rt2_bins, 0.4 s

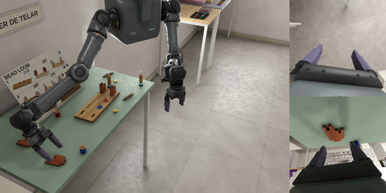R 436 -719 60, 48 39 -79, -63 77 0, 76. L 489 -59 84, 0 0 -100, 0 100 0, 94. Base. Camera 1355 -868 952, -67 47 -57, 57 82 1

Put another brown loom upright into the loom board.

0 128 128 98 126 127 130 49 128 128 128 128 128 128 0 128 128 128
